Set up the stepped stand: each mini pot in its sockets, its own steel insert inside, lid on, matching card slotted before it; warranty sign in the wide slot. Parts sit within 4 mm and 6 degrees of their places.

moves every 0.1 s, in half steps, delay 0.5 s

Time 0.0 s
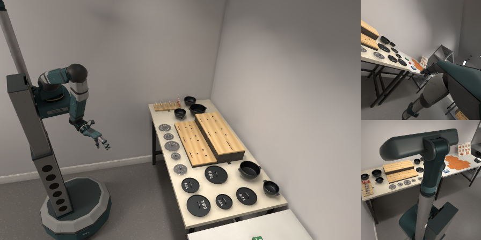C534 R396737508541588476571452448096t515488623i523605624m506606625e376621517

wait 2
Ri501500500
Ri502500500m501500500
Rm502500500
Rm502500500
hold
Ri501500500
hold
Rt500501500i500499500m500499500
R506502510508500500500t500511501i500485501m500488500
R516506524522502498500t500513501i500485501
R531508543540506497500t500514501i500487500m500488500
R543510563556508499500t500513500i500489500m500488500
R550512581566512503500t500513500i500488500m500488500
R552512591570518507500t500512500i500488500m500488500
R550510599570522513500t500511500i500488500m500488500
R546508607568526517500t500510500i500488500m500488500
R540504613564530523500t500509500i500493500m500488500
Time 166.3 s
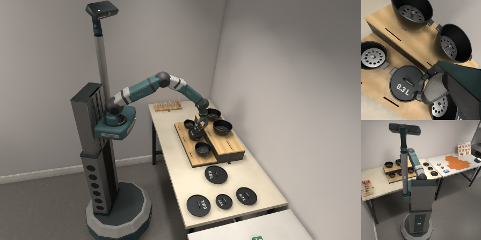C534 R550753587448585491584553516011t515530624i515567625m506543570e483644564

R506514388498496502500
R506516388498496502500
R504518390498496500500
R504518390498496500500
R506518390498496502500
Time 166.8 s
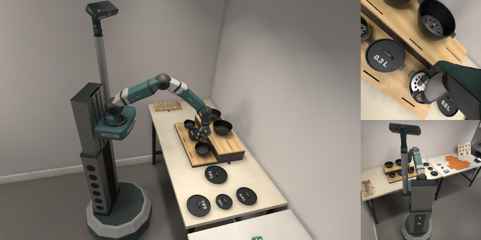C534 R551753558447584487582554518008t515530624i515563625m506543574e484642551

R506520390498494502500
R506522392498494502500
R504522392
R504522390500494502500
R506522390
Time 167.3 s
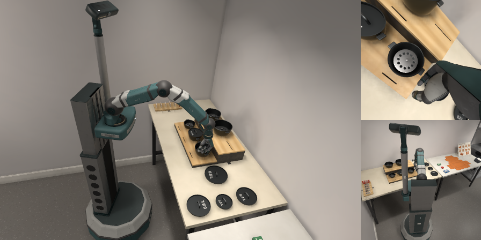C534 R553757528447583484581555520008t515530624i515563625m506543574e486646536

R506524392500494500500
R504524396500492500500
R502520412500492500500
R503516432
R501508464500498500500
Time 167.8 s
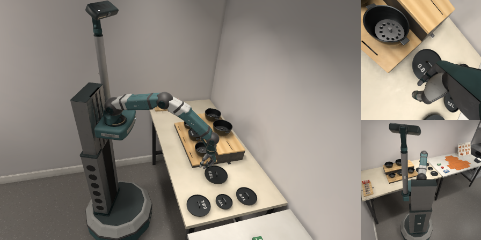C534 R554763498446582481579557523008t515530624i515563625m506543574e488656522

R500502488
hold
hold
hold
B506500500
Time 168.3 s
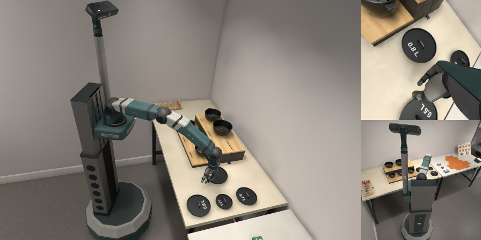C534 R555768475446581478577558527008t515530624i515563625m506543574e488673509

B517500500
B530500500
B542500500
B551500500
B558500500
B563500500
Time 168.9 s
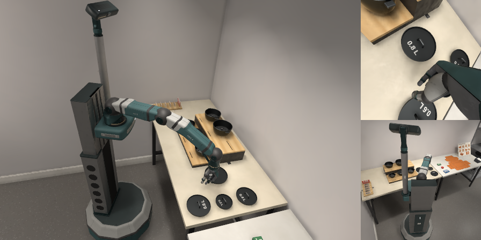C534 R555768475446581478577558527008t515530624i515563625m506543574e488675509

B565500500
B565500500
B562500500
B557500501
B550500501
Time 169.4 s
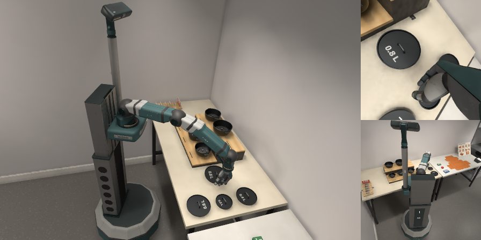C534 R579768472446581478577558527008t515530624i515563625m506543574e511674506

B540500500
R498498500 B528500500
B515500500
hold
hold
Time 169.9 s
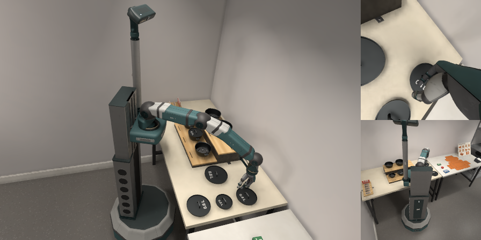C534 R612768469446581478577558527008t515530624i515563625m506543574e545674502

hold
hold
hold
hold
R496520500
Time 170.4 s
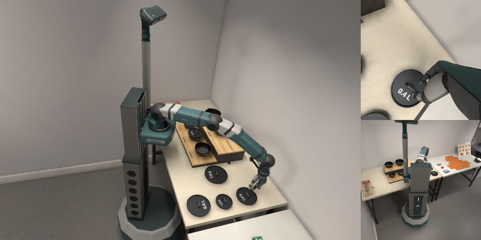C534 R625768468446581478577558527008t515530624i515563625m506543574e558675501

R494540498
R490548494500502500500
R486542492
R484532492500502500500
R486524494500502500500
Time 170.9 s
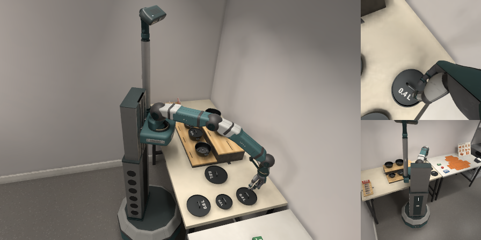C534 R625768468446581478577558527008t515530624i515563625m506543574e557675501

R492512496
hold
hold
Rt500505500i500496500
hold
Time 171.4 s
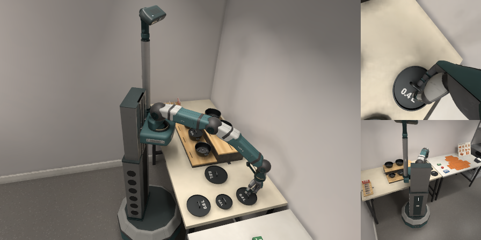C534 R622779466446581479577558526008t515530624i515563625m506543574e557680500

Rt500505500
Rt500504500i500496500
Rt500504500i500501500
R498500500t500504500i500501500
Rt500504500
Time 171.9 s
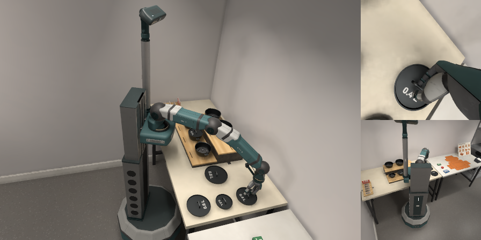C534 R621780466446581479577558526005t515533624i515561625m506543574e557680499

Rt500504500
R500500500t500502499i500497499
Rt500505498i501492498m500500498
Rt501509496i502489497m500500497
Rt501510496i502489497m500500497
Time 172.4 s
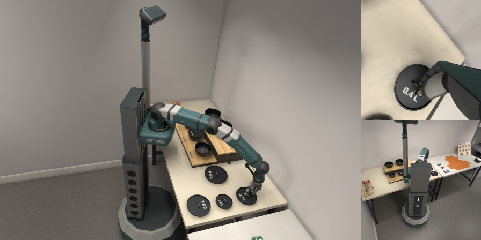C534 R621780466446581479577558526000t515539624i516560625m506543574e557680499

Rm500500497
Rm500500497
Rm500500497
Rm500500497
hold
Rm500500497
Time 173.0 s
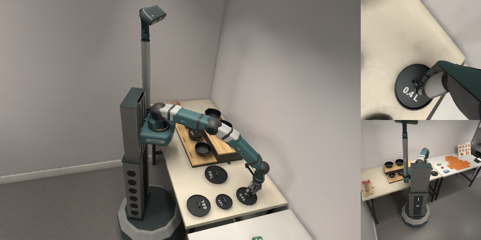C534 R621781466445581479577558526000t516543623i516558625m506544571e557680499

R500496502
R492482512500502500500m500500497
R480466526500504500500
R465452551500508498500
R449446571500510498500t501507498m500501499
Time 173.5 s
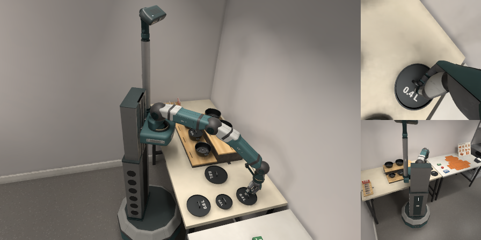C534 R621781466446581479577558526000t516543623i516558625m506544567e557680499

R443446581500510500500
R440448583500510500500
R440452585500510500500
R440452585502510500500
R440454585502508500500
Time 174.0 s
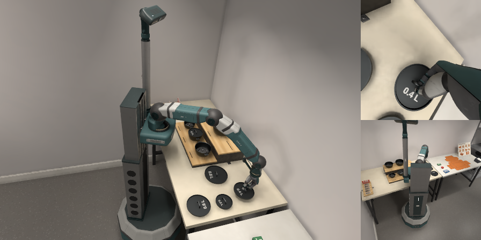C534 R615774473445582481579558522000t515543623i516558625m507544564e556667502

R440456585502506500500
R440458585502506500500
R440458585502506500500
R438460587
R438462589502502500500
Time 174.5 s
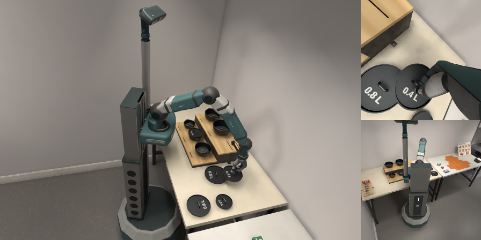C534 R599761496445583486581556516000t515543623i516558625m507545563e548639513

R440466589
R438470589
R436478591502498502500
R438486591502496500500
R442502587502494500500
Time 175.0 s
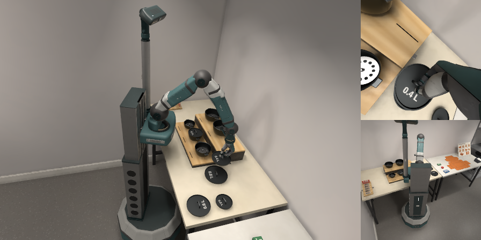C534 R582751519446583489582555513000t515543623i516558625m507545563e537622525

R449518575502494500500
R467536553
R483544530500498500500
R494530512
R498510504
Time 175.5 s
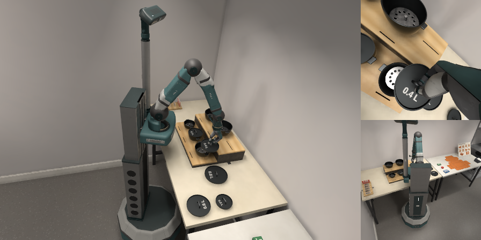C534 R565746542447584489583554515000t515543624i516558625m507545563e524611537

R500498502500500500500
hold
hold
hold
Rt502507498i501489496
